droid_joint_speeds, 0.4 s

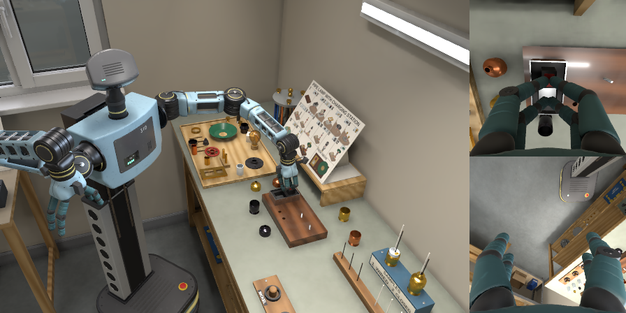R joints 36 135 -9 115 -42 102 102, 268 -391 424, 0 0 -100, 0 100 0, 112, tips 19 -66 131, 19 66 131, -19 66 131, -19 -66 131. L joints 88 49 -102 71 -91 76 -16, 566 357 98, 5 7 -100, 78 -62 0, 0, tips 19 10 129, 19 -6 129, -19 -4 130, -19 7 130. Torso joints 763. Base. Camera 1021 -824 1175, -41 69 -59, 86 52 0

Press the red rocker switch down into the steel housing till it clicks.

[0.03, 0.00, -0.02, 0.01, 0.00, 0.01, -0.01, 0.00, 0.000, 0.000, 0.000, 0.000, 0.000, 0.000, 0.000, 0.000, 0.000, 0.000, 0.000, 0.000, 0.06, 0.04, 0.01, 0.07, -0.02, 0.06, 0.03, 1.00, 0.000, 0.000, 0.000, 0.000, 0.000, 0.000, 0.000, 0.000, 0.000, 0.000, 0.000, 0.000, 0.000, 0.000, 0.000, 0.000]
